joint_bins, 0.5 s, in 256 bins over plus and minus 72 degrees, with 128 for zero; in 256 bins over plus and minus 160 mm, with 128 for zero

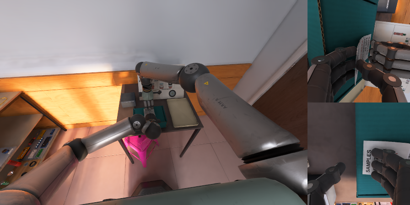R joints 95 -4 -119 46 -71 23 -43, 654 -27 911, 0 0 -100, -100 -10 0, 45, tips 0 -32 145, 23 30 147, 0 30 147, -23 29 147. L joints 44 15 -71 109 -54 -94 -54, 545 -29 918, 79 1 -61, 61 1 79, 0, tips 0 3 142, 23 -12 147, 0 -10 144, -23 -11 147. Torso joints 761. Base. Camera 135 -9 1487, 68 -8 -73, -12 -99 0

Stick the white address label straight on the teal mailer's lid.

125 128 127 128 130 126 129 90 128 128 128 128 128 128 128 128 128 128 129 128 127 128 129 128 128 128 127 0 128 128 128 128 128 128 128 128 128 128 128 128 128 128 128 128
